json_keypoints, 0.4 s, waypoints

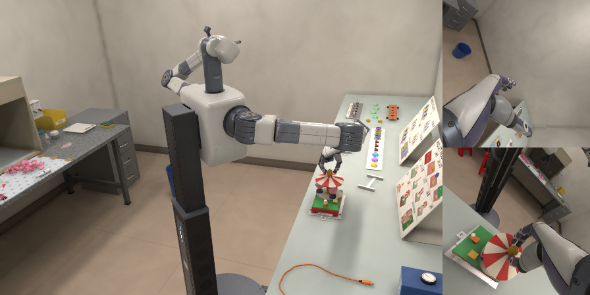R 502 -171 163, 0 0 -100, -73 68 0, 26, tips 15 27 124, 24 68 126, 6 68 126, -10 42 57, -22 41 51. L 377 445 661, 99 10 3, 8 -93 36, 96, tips 15 12 123, 21 -106 124, 4 -106 125, -13 -107 122, -28 -104 102. Base. Camera -532 -1302 990, 37 83 -42, 89 -44 -8
{"right": {"points": [501.3, -171.5, 282.5, 518.5, -186.6, 162.5, 484.9, -155.2, 162.6], "thumb": [15.1, 26.8, 124.0], "index": [24.3, 68.0, 125.8], "middle": [6.4, 67.7, 125.6], "ring": [-10.0, 42.0, 56.6], "little": [-22.2, 41.3, 51.2]}, "left": {"points": [257.4, 433.7, 657.4, 381.4, 391.4, 682.1, 372.2, 499.2, 640.3], "thumb": [15.0, 12.0, 123.1], "index": [21.1, -105.6, 124.2], "middle": [3.9, -106.2, 125.3], "ring": [-12.6, -106.9, 121.5], "little": [-28.1, -104.4, 102.2]}, "base": [0.0, 0.0, 0.000]}

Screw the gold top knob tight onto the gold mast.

{"right": {"points": [501.3, -170.2, 282.5, 525.1, -167.6, 162.6, 478.8, -174.5, 162.4], "thumb": [15.7, 26.3, 124.1], "index": [24.3, 67.6, 125.8], "middle": [6.4, 68.3, 125.6], "ring": [-10.0, 40.8, 65.2], "little": [-21.0, 39.5, 58.7]}, "left": {"points": [257.0, 434.4, 657.8, 380.7, 391.2, 682.3, 372.2, 499.2, 640.6]}, "base": [0.7, 0.5, 0.000]}
